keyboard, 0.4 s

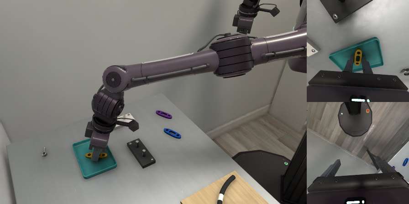R 340 425 925, 0 100 0, -37 0 -93, 110. L -180 620 550, -29 96 0, -1 0 -100, 25. Camera 641, 0 60 80, 100 0 0

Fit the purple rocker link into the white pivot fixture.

L> r5 z11
